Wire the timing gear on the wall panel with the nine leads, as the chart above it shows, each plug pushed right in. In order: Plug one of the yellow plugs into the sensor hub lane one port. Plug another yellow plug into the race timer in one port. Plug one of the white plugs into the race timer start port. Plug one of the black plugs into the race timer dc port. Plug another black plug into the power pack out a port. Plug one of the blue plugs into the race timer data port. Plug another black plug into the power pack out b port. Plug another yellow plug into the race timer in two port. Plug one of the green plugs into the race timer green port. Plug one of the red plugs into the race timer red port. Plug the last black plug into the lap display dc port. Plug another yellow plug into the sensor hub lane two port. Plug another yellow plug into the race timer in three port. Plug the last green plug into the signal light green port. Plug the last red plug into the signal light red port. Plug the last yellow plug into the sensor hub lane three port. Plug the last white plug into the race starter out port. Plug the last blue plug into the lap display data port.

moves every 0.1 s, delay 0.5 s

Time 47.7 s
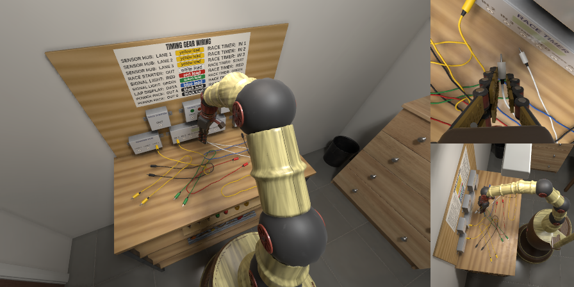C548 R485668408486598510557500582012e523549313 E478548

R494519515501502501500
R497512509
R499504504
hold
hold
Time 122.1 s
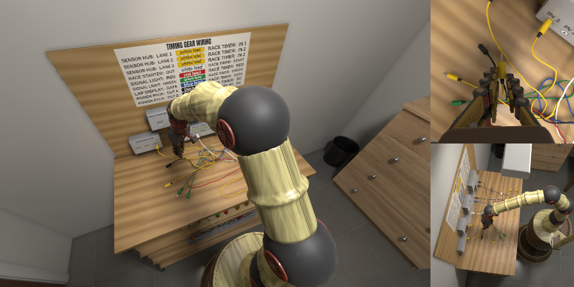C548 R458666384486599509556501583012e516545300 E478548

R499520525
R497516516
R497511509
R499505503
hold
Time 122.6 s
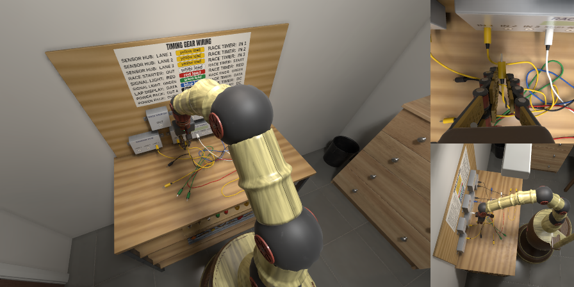C548 R463670400494599514591500541012e513550309 E478548

hold
hold
R501498500
R500498502
R500498504
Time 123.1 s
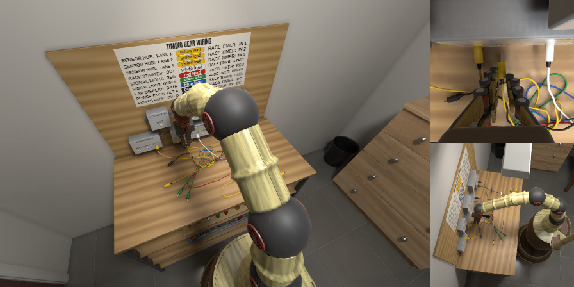C548 R461678407494599515592500539012e510556317 E478548

R500498505
R499498505
R499499504
R499499504
R499498505501500501500
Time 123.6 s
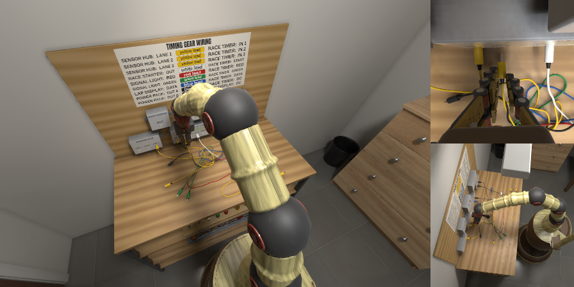C548 R461678407494599515592500539012e509556317 E478548

R499497505
R499497505
R499497504
hold
hold
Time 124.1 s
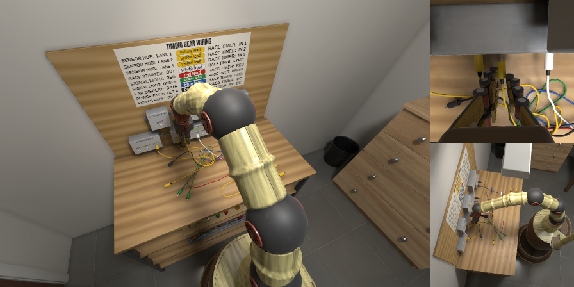C548 R460678410494599515592500539012e509558319 E478548

hold
R500497502
R499497504
R498496506502499501500
R498496507
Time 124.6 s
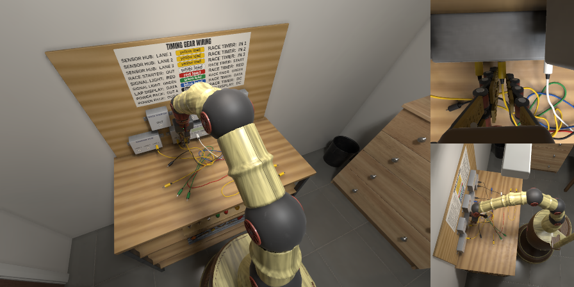C548 R459678412494599515592500539012e508558320 E478548

R497496508
R497496509503500501500
R498496507
hold
hold
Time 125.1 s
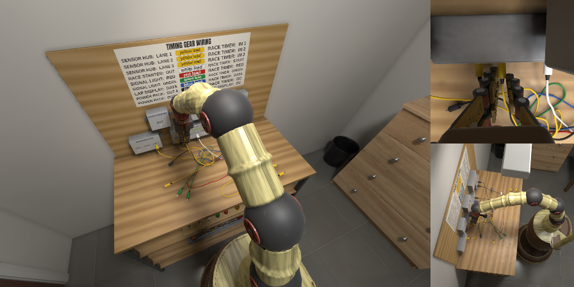C548 R459678413494599515592500540012e507559321 E478548

R499497503501500501500
R500498501500500500516
R500498500
hold
hold
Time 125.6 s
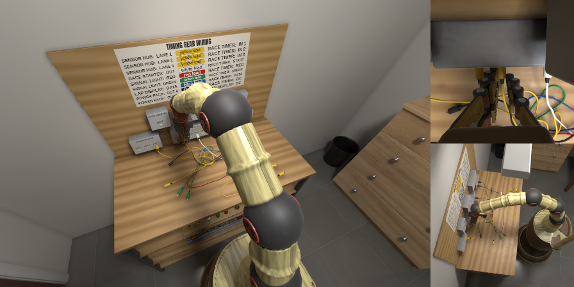C548 R458678414494599515592499539012e507560322 E478548

hold
hold
hold
hold
hold
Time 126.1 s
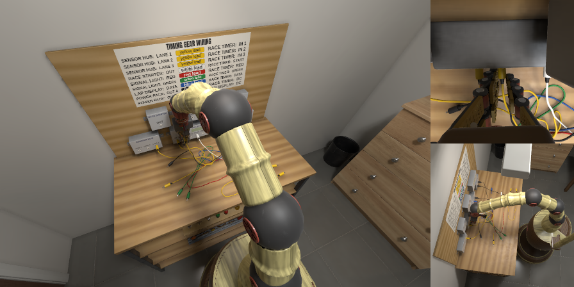C548 R459678413495599514592499539013e507560322 E478548

hold
R503493496
R504488491
R506482482500499500500
R508480474500496500500
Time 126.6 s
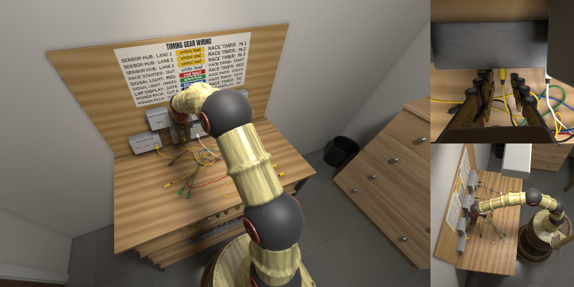C548 R458678413494599515592499539028e507559321 E478548

R509482466500486500500
R509486460500476500500
R508491460500469500500
R507494463500465500500
R506497465499464500500
R505498466499464500500
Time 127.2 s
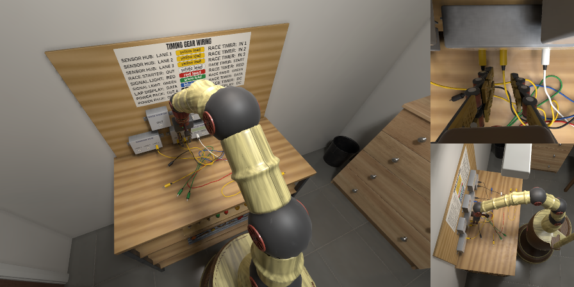C548 R461672406494599515591499542028e511554314 E478548

R505498468499464500500
R505499468499463500500
R505500469499463500500
R505501469499463500500
R505501470499463500500
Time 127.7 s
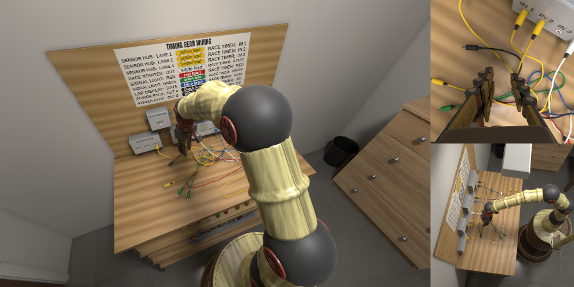C548 R464668387486598511556499583028e518545301 E478548

R505502471500463500500
R504502472500464500500
R504503472499464500500
R504503473499463500500
R504504475499463500500
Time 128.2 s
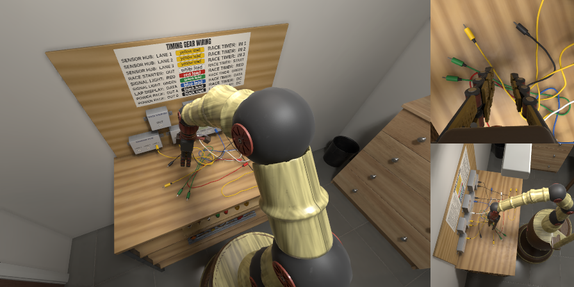C548 R466668370483599499491499600028e522543294 E478548

R504505476499463500500
R504507477500465500500
R504508480500469500500
R503509484500475500500
R502510490499485500500
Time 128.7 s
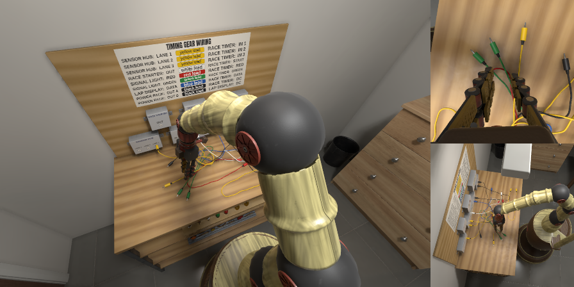C548 R468670356487599489431499572028e522542290 E478548

R502510495499494500500
R501506498500498500500
hold
hold
hold
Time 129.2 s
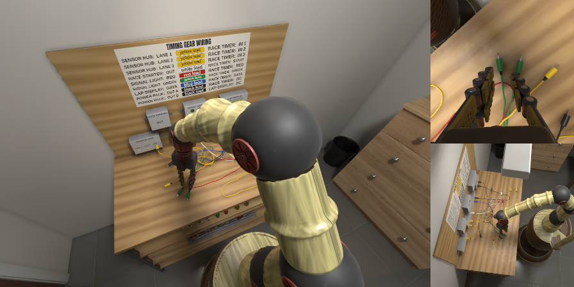C548 R469675345496599483402500521028e521543289 E478548

R502506500500500500494
R503513501
R503518501
R502519502500500501500
R502517501
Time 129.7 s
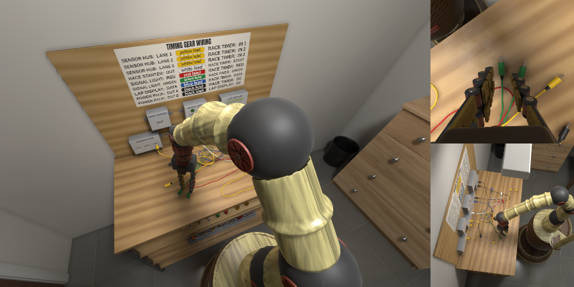C548 R469678344498598483401500515028e520544290 E478548

R502514500
R502509499
R501505499
R501502500
R501502500
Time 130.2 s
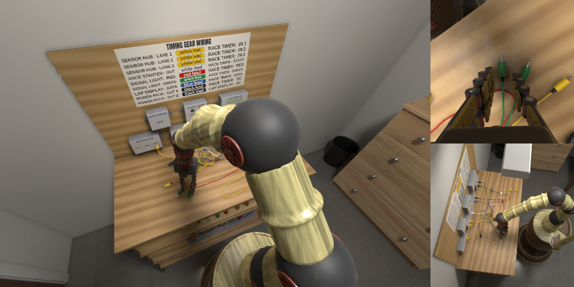C548 R470685344498598482401500514026e517546294 E478548

hold
R501502500500500500477
hold
hold
hold
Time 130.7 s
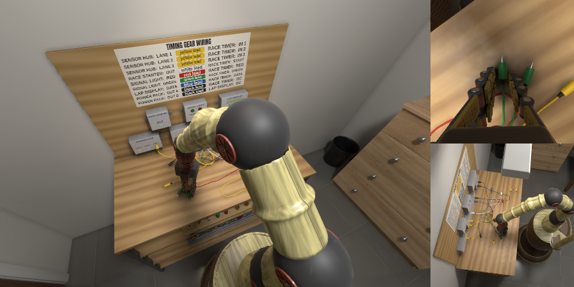C548 R470690344497598483401500515022e515548296 E478548

hold
hold
hold
R500501499
hold
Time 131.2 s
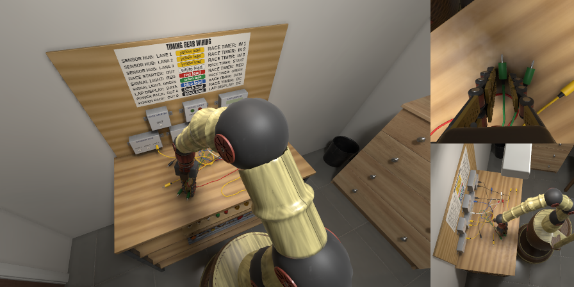C548 R470690345498598483401501515020e515548297 E478548

hold
hold
hold
R500494499
R500487500500501501500
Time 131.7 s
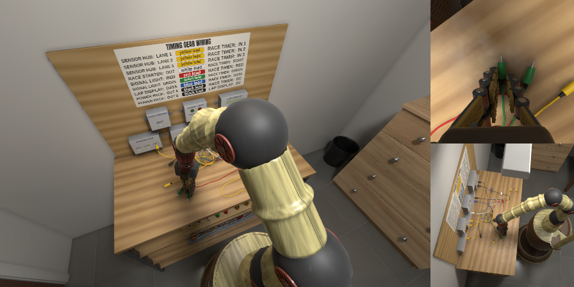C548 R470691345498598483401501515012e515548297 E478548

R503475502500504501500
R506468506500508500500
R509467512500518500500
R511471519499529500500
R512477523499534500500
R513482524500536500500
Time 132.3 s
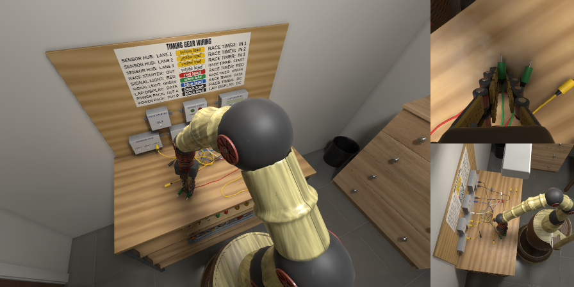C548 R470687344497598483401500516012e516547295 E478548

R514485526501536499500
R514486526500536499500
R514488527500536500500
R515490529501536500500
R516492529501536500500
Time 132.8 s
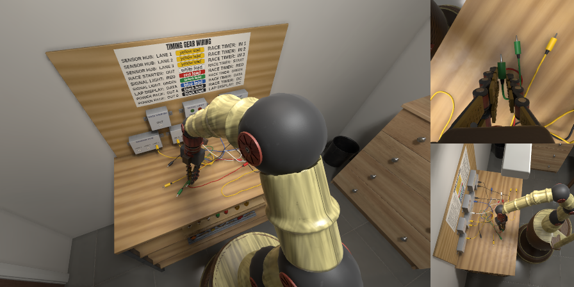C548 R475673353489598485418500557012e523543291 E478548

R515493530500536500500
R515494531500536499500
R515495532500536499500
R515496532501536500500
R516497532501536500500
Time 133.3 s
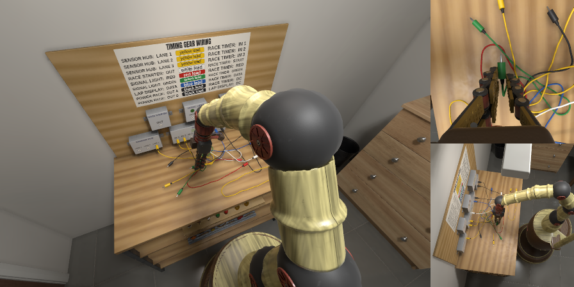C548 R482667368483598495471500596012e527541291 E478548

R516498533501535500500
R515500534500535500500
R514502536500535499500
R513504538501534499500
R512508541501530500500
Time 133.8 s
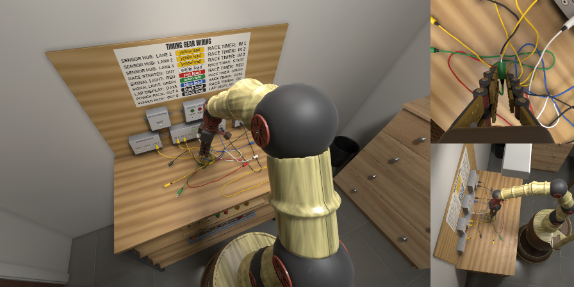C548 R489666385484598506537500593012e529542295 E478548

R510512542501525500500
R505517537501515500500
R500519530
R498516519502501500500
R497511511
